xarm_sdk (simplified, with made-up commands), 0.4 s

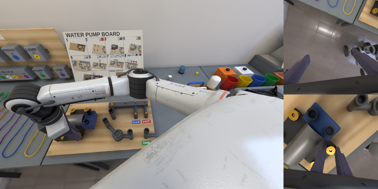R 428 106 52, 0 0 -100, -99 -11 0, 25. L 329 430 270, 0 0 -100, 0 -100 0, 128. Base. Head -34 49. Camera 134 -44 510, 54 -37 -76, -56 -83 0
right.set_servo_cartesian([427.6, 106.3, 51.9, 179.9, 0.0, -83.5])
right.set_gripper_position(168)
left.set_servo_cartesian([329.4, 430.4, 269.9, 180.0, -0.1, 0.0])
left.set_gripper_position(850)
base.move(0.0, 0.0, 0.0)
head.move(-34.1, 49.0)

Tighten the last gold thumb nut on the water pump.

right.set_servo_cartesian([427.5, 106.2, 48.9, 180.0, 0.1, -86.7])
right.set_gripper_position(268)
left.set_servo_cartesian([329.7, 430.5, 269.8, 180.0, 0.0, 0.0])
base.move(-0.1, 0.0, 0.0)
